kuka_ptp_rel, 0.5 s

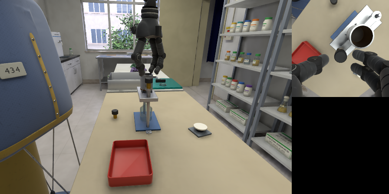R joints 128 4 -96 115 -70 33 144, 503 191 263, -1 0 -100, 50 87 0, 46, tips 0 -35 176, 15 33 178, -15 33 178. Torso joints 557. Base. Camera 626 -398 368, -20 92 -34, 97 22 2

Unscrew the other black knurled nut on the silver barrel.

PTP_REL {A1 -0.52, A2 0.13, A3 -0.30, A4 -0.17, A5 -0.13, A6 -0.40, A7 1.41}
GRIP(46.2)
